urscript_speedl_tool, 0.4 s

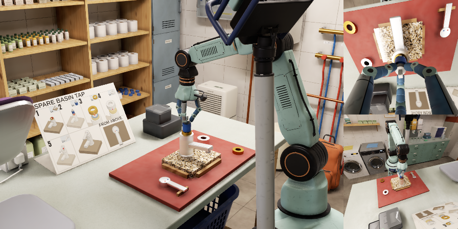R 65 567 1381, 1 100 0, -98 1 -22, 18, tips 0 -18 145, 15 8 146, -15 8 146. Base. Camera 773, 0 37 93, 100 -1 0

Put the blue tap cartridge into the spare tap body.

speedl(in_tool([0.000, 0.001, 0.023, 0.00, 0.00, 0.00]), a=5)
rq_move(249)
set_thumb([0.000, 0.000, 0.000])
set_index([0.000, 0.000, 0.000])
set_middle([0.000, 0.000, 0.000])
set_base([0.000, 0.000, 0.000])
